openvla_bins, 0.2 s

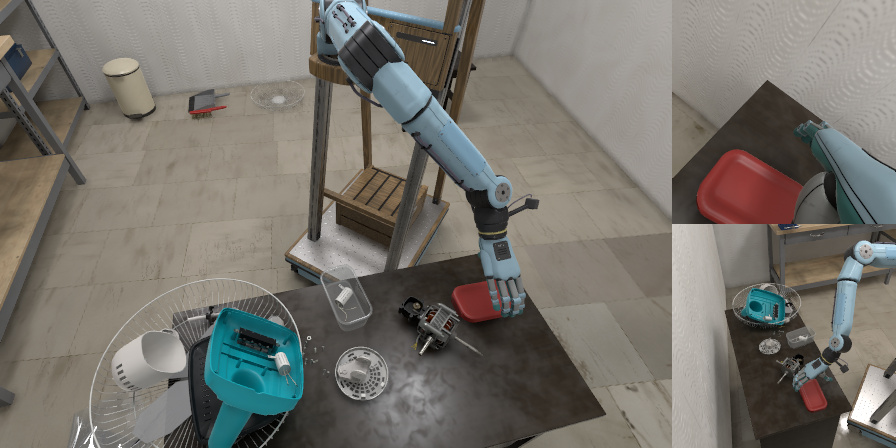R 387 145 900, 7 66 75, 22 72 -66, 96, tips 15 -34 109, 21 128 108, 4 129 109, -13 127 108, -29 117 92. Camera 854, -1 -67 -74

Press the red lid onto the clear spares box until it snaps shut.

127 139 139 128 128 128 255 128 134 131 128 122 132 128 122 132 128 122 132 128 125 130
